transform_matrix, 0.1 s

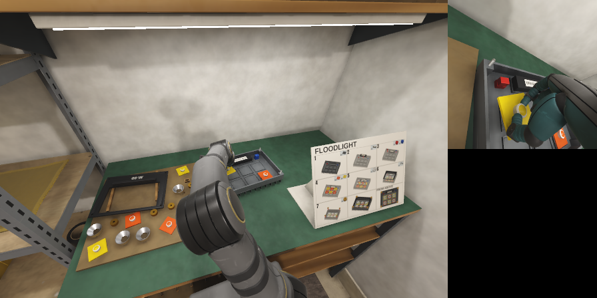R 531 -53 78, -1 0 -100, 76 -65 -1, 8, tips 15 24 90, 15 52 91, 5 37 55. Base. Camera 22 132 619, 75 -25 -62, -31 -95 0
matrix: 0.645 0.764 -0.010 0.531 0.764 -0.645 0.002 -0.053 -0.005 -0.009 -1.000 0.078; gripper: 0.008; thumb: 0.015 0.024 0.090; index: 0.015 0.052 0.091; middle: 0.005 0.037 0.055
base: 0.000 0.000 0.000

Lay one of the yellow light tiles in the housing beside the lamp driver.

matrix: 0.728 0.686 -0.001 0.552 0.686 -0.728 -0.001 -0.135 -0.001 0.000 -1.000 0.081; gripper: 0.000; thumb: 0.015 0.029 0.089; index: 0.016 0.045 0.088; middle: 0.005 0.037 0.054
